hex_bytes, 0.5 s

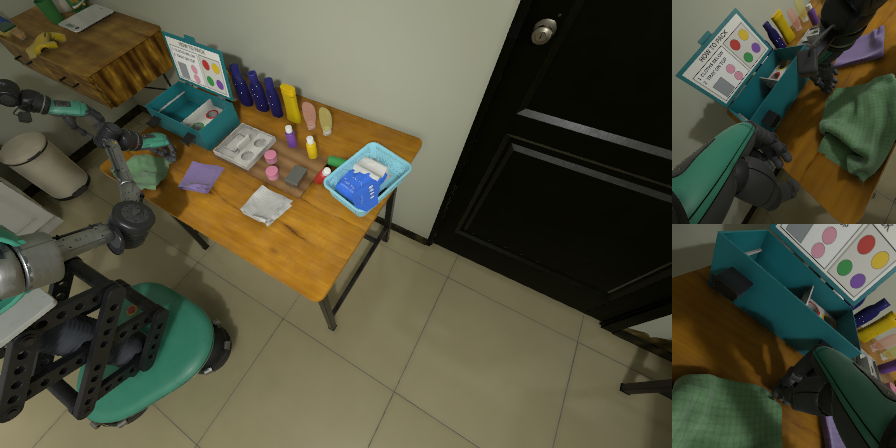R -669 791 783, -1 100 0, 55 1 84, 0, tips 13 50 123, 22 50 126, 2 48 125, -13 47 122, -28 49 109. L -886 696 823, -1 100 1, -86 0 -51, 23, tips 15 -28 125, 21 -66 126, 4 -65 126, -12 -67 121, -27 -69 109. Base. Camera 1528, -6 86 51, 100 7 0

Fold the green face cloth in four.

7177BF7127D77F65F0FFF7C06118F281990D87F7F88A98468008337FF7FF834800800800800800800800C4D800800800800800800800800800800800800800800800800800800
